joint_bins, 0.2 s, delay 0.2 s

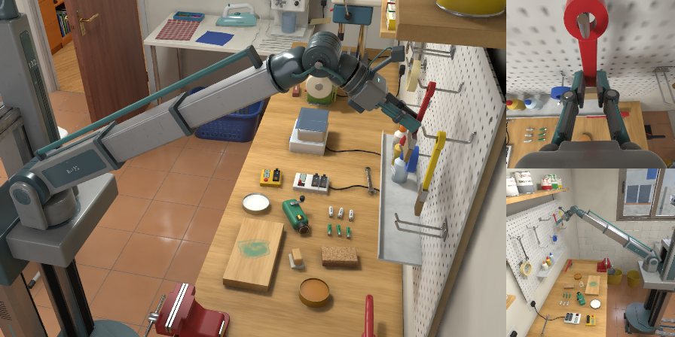R joints 4 122 224 224 4 -65 -4, 1011 -54 669, 84 1 -55, 0 -100 0, 15. Torso joints 709. Base. Camera 897 -977 1199, -18 78 -60, 97 22 0

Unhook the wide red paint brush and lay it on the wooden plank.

128 131 136 136 126 101 129 1 128 128 128 128
